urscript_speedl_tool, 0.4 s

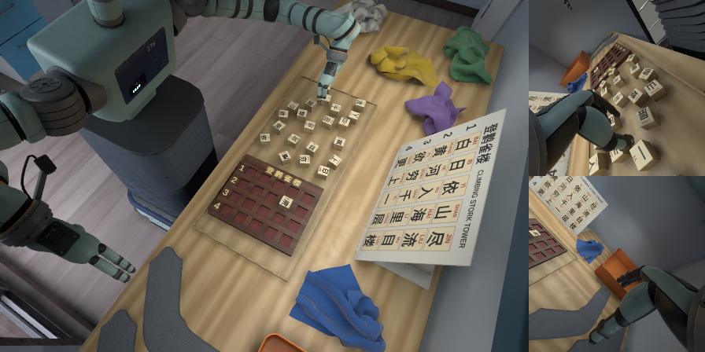R -264 496 125, 0 100 0, 88 0 -48, 81, tips 13 -10 103, 18 89 104, 3 90 105. L 183 744 714, 0 100 -1, 35 1 93, 23, tips 13 -15 104, 13 -64 105, 6 -36 62. Base. Camera 1580, -1 87 48, 100 1 0

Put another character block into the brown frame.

speedl(in_tool([0.001, 0.000, 0.000, 0.00, 0.00, 0.00]), a=5) # right
rq_move(0) # right
set_thumb([0.000, 0.000, 0.000]) # right
set_index([0.000, 0.000, 0.000]) # right
set_middle([0.000, 0.000, 0.000]) # right
speedl(in_tool([0.003, 0.190, 0.013, 0.00, 0.02, -0.06]), a=5) # left
rq_move(183) # left
set_thumb([0.000, 0.000, 0.000]) # left
set_index([0.000, 0.000, 0.000]) # left
set_middle([0.000, 0.000, 0.000]) # left
set_base([0.000, 0.000, 0.000])
